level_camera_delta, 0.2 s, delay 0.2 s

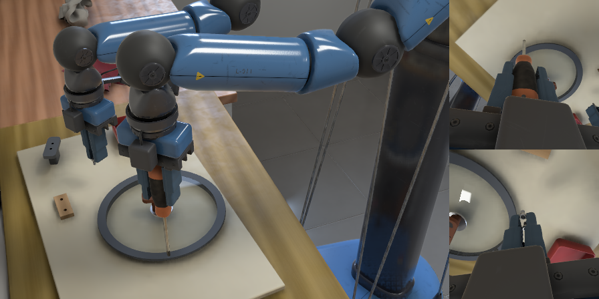R -255 689 867, 1 100 0, -79 1 61, 8. L -103 583 637, 0 100 0, -92 0 38, 29. Base. Camera 801, -1 62 78, 100 1 0

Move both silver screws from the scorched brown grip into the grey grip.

R452507528500468501497 L500499500500500500491
